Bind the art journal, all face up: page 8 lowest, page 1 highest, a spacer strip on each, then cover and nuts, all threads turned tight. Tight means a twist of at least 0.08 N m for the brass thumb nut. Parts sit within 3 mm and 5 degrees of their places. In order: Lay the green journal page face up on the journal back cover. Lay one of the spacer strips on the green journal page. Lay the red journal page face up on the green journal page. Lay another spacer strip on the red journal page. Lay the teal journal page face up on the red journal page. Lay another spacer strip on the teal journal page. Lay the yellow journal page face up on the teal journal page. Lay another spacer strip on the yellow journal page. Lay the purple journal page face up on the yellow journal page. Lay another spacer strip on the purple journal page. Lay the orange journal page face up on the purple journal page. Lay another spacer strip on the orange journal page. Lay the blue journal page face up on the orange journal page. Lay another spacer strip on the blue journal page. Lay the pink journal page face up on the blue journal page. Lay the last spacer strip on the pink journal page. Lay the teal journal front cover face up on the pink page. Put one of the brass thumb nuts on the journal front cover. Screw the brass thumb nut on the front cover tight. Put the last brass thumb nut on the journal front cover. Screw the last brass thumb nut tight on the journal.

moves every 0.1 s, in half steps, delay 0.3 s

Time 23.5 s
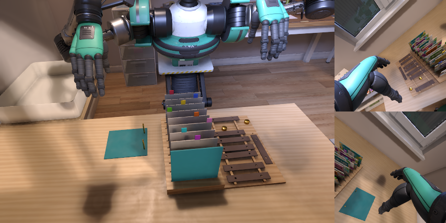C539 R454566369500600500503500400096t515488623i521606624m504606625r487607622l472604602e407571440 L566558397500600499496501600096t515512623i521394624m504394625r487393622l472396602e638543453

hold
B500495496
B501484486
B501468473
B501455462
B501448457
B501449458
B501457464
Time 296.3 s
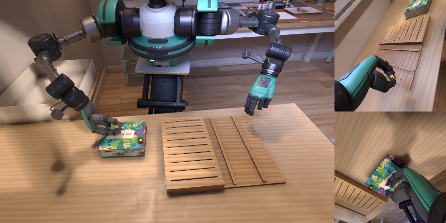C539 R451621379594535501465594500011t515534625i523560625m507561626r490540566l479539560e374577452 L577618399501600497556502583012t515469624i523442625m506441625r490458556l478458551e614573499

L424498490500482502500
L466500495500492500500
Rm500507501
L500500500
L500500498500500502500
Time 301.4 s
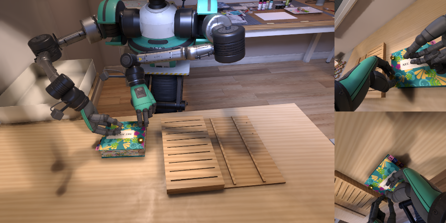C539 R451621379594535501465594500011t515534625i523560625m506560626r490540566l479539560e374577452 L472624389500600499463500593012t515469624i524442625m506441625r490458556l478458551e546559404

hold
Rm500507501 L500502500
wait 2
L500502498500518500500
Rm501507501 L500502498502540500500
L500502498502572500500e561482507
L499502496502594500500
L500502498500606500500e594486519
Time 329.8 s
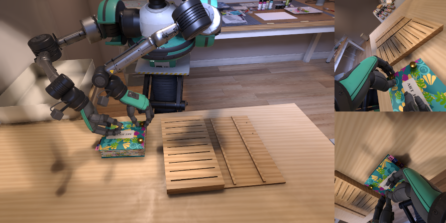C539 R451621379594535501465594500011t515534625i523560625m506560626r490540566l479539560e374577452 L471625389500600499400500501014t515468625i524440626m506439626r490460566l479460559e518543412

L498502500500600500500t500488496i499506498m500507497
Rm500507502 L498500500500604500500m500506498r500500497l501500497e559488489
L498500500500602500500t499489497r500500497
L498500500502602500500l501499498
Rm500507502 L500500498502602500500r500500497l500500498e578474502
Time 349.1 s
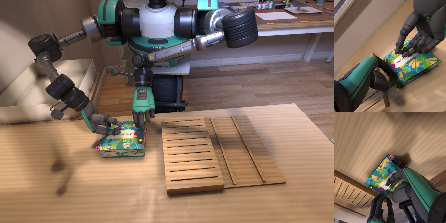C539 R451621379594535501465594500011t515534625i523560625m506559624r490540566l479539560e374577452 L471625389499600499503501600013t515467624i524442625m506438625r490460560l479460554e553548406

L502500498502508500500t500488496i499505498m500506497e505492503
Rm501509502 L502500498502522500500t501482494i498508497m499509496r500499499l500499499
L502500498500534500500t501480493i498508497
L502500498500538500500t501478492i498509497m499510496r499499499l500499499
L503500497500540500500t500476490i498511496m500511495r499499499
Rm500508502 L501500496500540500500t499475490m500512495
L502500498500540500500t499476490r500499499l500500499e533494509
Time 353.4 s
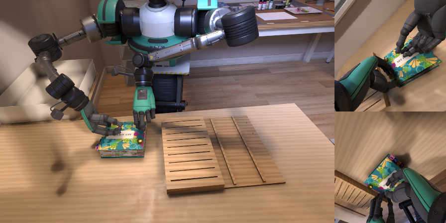C539 R451621379594535501465594500011t515534625i523560625m506560625r490540566l479539560e374577453 L472625389500600499502501600022t515472624i524435626m506435625r490460566l479461559e553547406

L501500496t500495500i500506500m501505500
Rm500506501 L500502492
Lt500495500i500506500m500505500
Lt500499500i500506500m500505500
L502502498t500497499i500502499m500501499
Lt500493498i499503499m500502499
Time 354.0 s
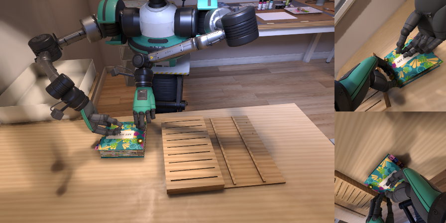C539 R451621379593536501464593500011t515534625i523560625m506560625r490540566l479539560e374577453 L472625388500600500502500600015t515470625i524440626m507439625r490460566l479461559e553547406

Lt501487497i499504498m499504498r500500497l500500498
Rm501507501 Lt501486496i499506498m499505498
Lr500500497l501500497
Lt501487496i498507498m500506498r500500497
L500500498500502500500t501484495i498508497m500507497r500500497l501499498
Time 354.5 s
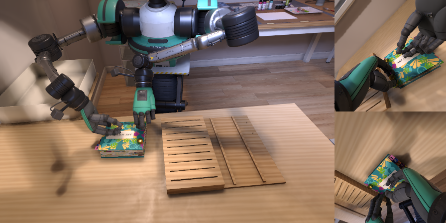C539 R451621379594535501465594500011t515534625i523560625m506560625r490540566l479539560e374577453 L472625388500600500502500600012t515468625i524442626m506440625r490460564l479461558e553547406

Rm500507502 L500500498500514500500t502476491i497512495m500511495r500500497l500500498
L500500498500528500500t502473489i497514494m500512494r500500497l500500498
L502500498500536500500t502473489l500500498
L500500498500538502500m499512494r500499497l500499498
Rm500507501 L500500498500538502500t499473489
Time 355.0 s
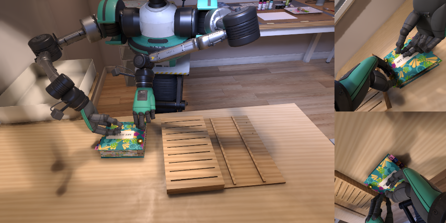C539 R451621379594535501465594500011t515534625i523560625m506560625r490540566l479539560e374577453 L472625388500600500512500599011t517467624i524442625m506441625r490460560l479461554e555548407

L498500498502540500500e530494508
L498500498502540500500t496473489m500510495r500499499l500499499
L498500500500538500500
Rm501508502 L498500500500538500500
L500500500502538500500t495473489r499499499l500499499
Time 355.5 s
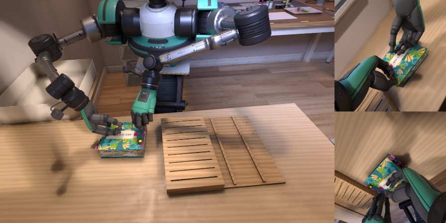C539 R451621379593536501464593500011t515534625i523560625m506560625r490540566l479539560e374577452 L472625388500600500547500588010t519467624i523442625m505443624r490459557l478459552e564547408

L500500498502538500500e524494509
L500498498500536500500t493474489r499499499
L500498498500524500500
Lt491475489r500499500
Rm500507501
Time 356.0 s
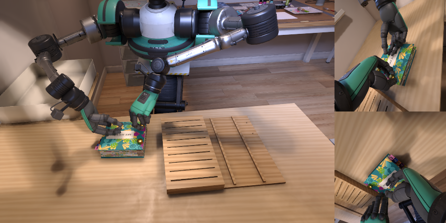C539 R451621379594535501465594500011t515534625i523560625m507560626r490540566l479539560e374577453 L472625388500600499570500571008t521465624i523442625m505442625r490458556l478458551e569547410

Lt490476489m501511494
hold
Lt489475489i498513495
hold
Lt488475489m499511495
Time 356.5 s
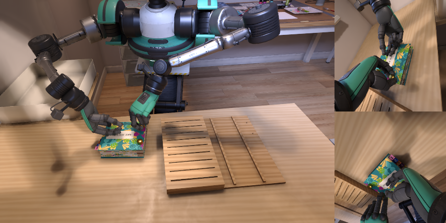C539 R451621379594535501465594500011t515534625i523560625m506560625r490540566l479539560e374577452 L472625388500600500573500568009t520466624i523443625m506442625r490457556l478458551e570547411

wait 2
Lt488475489i498510496m500512494
hold
Rt500495499i500505500m500513500 Lt494488495i499505498m500506497
Rt500489499i500511500m500520499 Lt501500500i499500500m500501500
Rt500484500i500516500m500528499 Lt501501500i500499500m500499500
Rm500531499 Lt500502500i500499500
Rm500530499 Lt499502500i500499500m500499500
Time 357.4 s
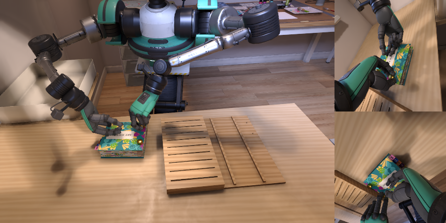C539 R452620379594535501465594500015t515532624i523562625m506560624r490540566l479539560e374577452 L472625388500600499573500568009t518466624i524444625m505440625r490457556l478458551e570547411

Rm500529499 Lt499503500i499498499m500499499
Rm500528499 Lt498508500i500491499m501493499r500502504l500502503
Lt497512500i499484499m501485499r500501503l500501503
Rm500525498 Lt497516500i499478500m501480499r500502507l501502506
Rm500523498 Lt498516500i499483501m501484500l501501503
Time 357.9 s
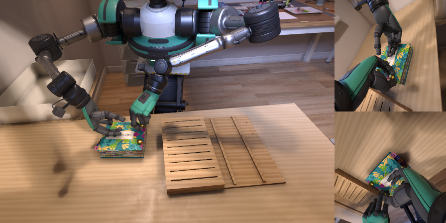C539 R453619379593536501464593499042t514517624i523576625m506573624r490540566l479539560e374576452 L473624388500600499573501568017t519469624i524439625m505437626r490457556l478458551e570547411

Lm501492500r500500504
Rm499523499 Lr500500502l500500502
Lr500500502
Rm499523500
Rm500523500 Lr500500502l501500502
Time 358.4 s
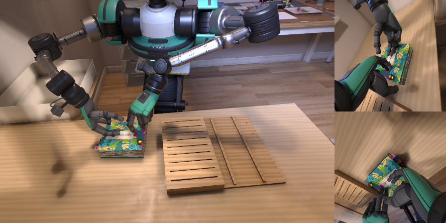C539 R452618379593537500463593499045t515517624i523576625m506577624r490540566l479539560e374576452 L472624388500600499573500568059t515490624i523416626m506416625r490459563l478460556e570547411

hold
R492520502 L497492497
R492506502 L497478497
R486484501501500496500 L505458495
R476460503500500500500m500520500e494498510 L516442490500498500500e525468521
R462440502500500508500m501514500e490472510 L536434488
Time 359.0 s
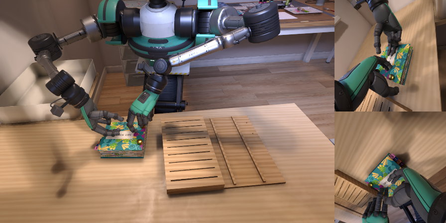C539 R452618379593537501463593500046t515517624i523576625m506579625r490540566l479539560e374576452 L472623388500600500573500568061t515491624i523415626m507416625r490459566l479460559e570546411

R447428503499500516500m501494501e491456506 L558434485
R437422501501500522500m500482501 L573436480
R433426502502500526500m500481500 L575440480
R438432499501500524500 L567446479502500500500
R449446499500500520500m500495499 L554456484
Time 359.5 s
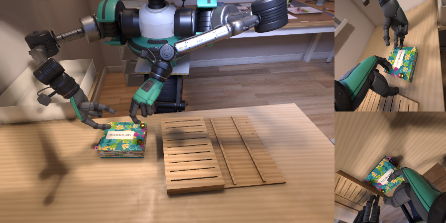C539 R443606379590544501456590500053t515517624i523576625m507593626r490540566l479539560e372569454 L481608385500600499573501569061t515491624i523415626m507416625r490459566l479460559e582540419

R467464501501500512500 L534470489
R484482501 L515488495
R496496501500498502500m500499500 L504498499
L500500500
hold
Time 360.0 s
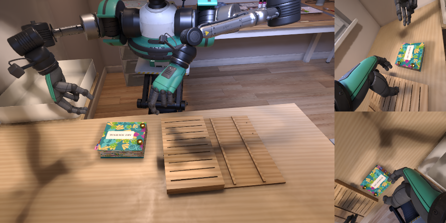C539 R430592380582557501443582501045t515517624i523576625m507578625r490540566l479539560e372563454 L495597381500600500573500569061t515491624i523415626m507416625r490459566l479460559e593541427

R500500500
hold
hold
hold
hold
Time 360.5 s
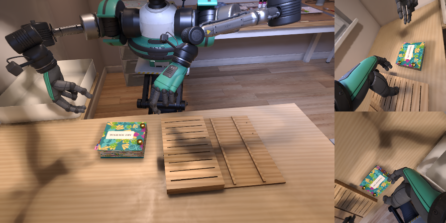C539 R430592380582558502442582500044t515517624i523576625m507577625r490540566l479539560e372563454 L495597381500600500573500569061t515491624i523415626m507416625r490459566l479460559e593541427

hold
hold
hold
hold
hold
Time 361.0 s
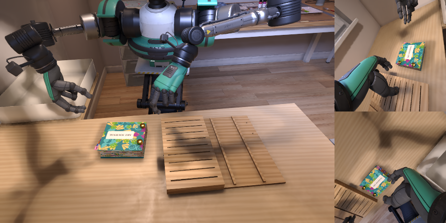C539 R430592379582558502442582500044t515517624i523576625m507577625r490540566l479539560e372563454 L495597381500600500573500569061t515491624i523415626m507416625r490459566l479460559e593541427

done
